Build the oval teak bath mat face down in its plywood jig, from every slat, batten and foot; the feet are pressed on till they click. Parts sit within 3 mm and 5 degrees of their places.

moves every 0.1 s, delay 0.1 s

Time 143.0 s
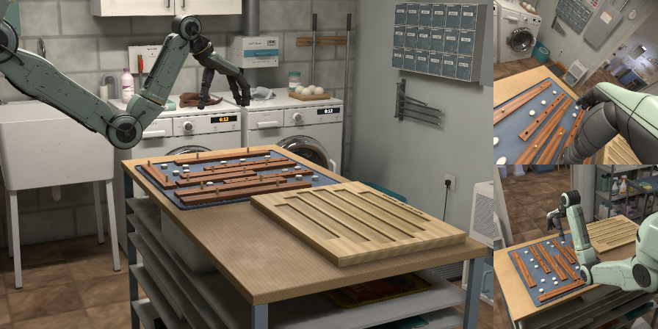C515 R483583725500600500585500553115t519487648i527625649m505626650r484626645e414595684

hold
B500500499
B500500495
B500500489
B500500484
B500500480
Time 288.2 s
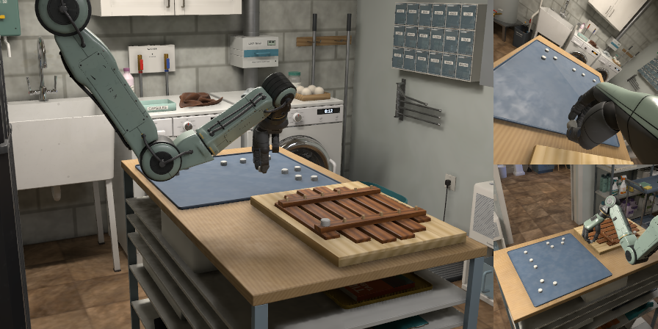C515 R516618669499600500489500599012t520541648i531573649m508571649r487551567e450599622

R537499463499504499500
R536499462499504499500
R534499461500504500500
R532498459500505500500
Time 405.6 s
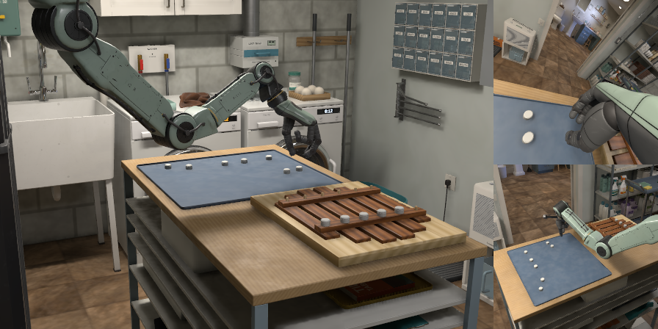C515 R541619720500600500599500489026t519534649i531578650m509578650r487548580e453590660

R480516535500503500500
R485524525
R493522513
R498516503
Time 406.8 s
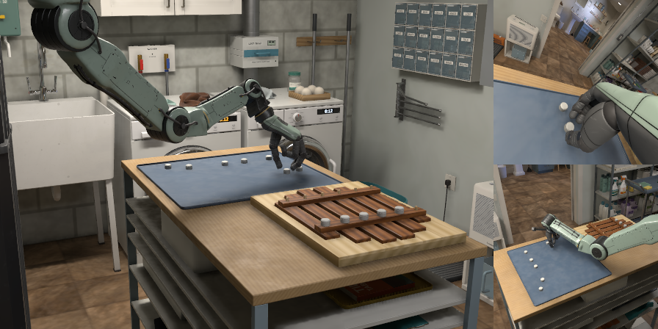C515 R534634734500600500599500486026t519534649i531578650m509578650r487548580e449587668

R500509501
R500505500
R500501500
hold
hold
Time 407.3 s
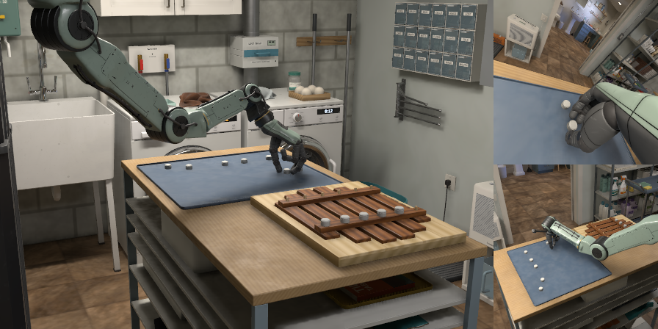C515 R534637734500600500599500486025t519534649i531578650m509578650r487548580e448587668

Rt500502500m500498500
Rt500505500i500496500m500495500
Rm500494500
Rt500506500i500496501m500494500
Rt500505499i500496500m500494499
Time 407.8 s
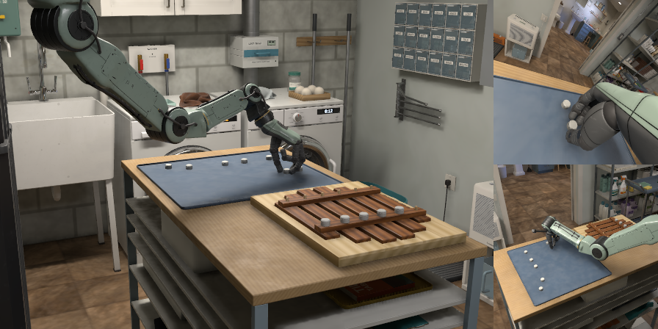C515 R534637734500600500599500486018t519537649i531575650m509573650r487548580e448587668

Rt500501500i500495500m500498500
R500501500
Rt501506499i499498500m499497499r500500499
Rt501510498i499497499m499495498r500500497
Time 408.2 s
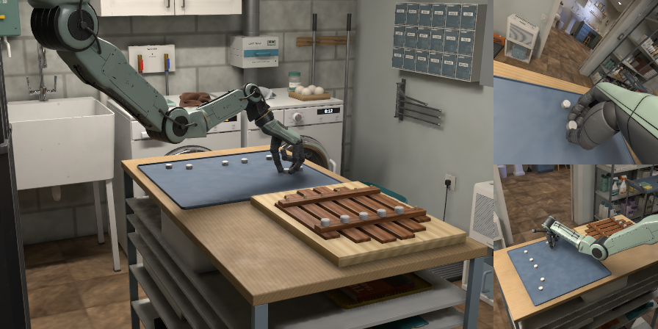C515 R534637734500600500599500486015t519537649i531572651m509571651r487548580e448587668

Rt501513496i499496498m499494497r500500496
R500500500i499495498r500500496
R501493500t501513497i499494498m500494498r500500496
R501483499t501512497i499493498r500500497
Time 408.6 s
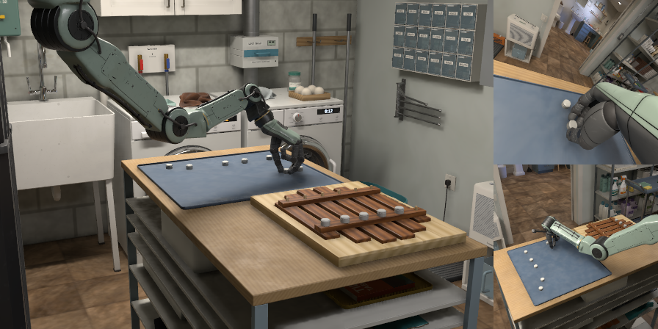C515 R534637734500600500599500486013t519540649i531573650m508570650r487548575e448588668

R504471494r500500497
R508463487r500501497
R515467475
R522477465r500501497
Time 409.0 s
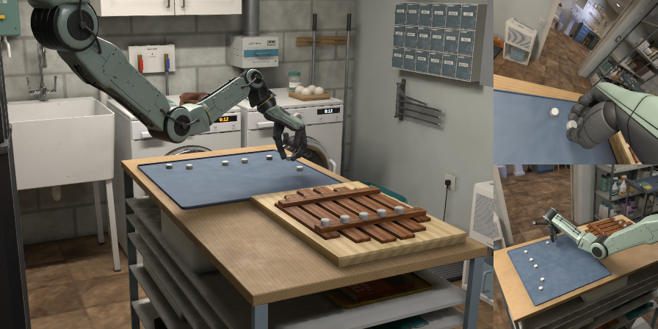C515 R536623730501600500599500487013t519540649i531572650m508570650r487549571e450587667

R527487459
R528494457r500501498
R527499456
R527500456r500502499
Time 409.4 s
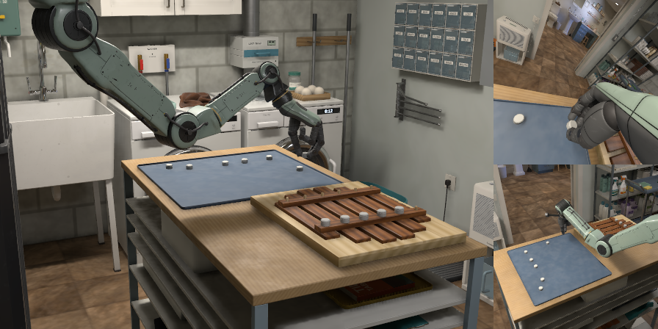C515 R548618711500600500599500486013t519540649i531572650m508570650r487550569e455589659

R527500457
R528500457
R528501456
R527500456
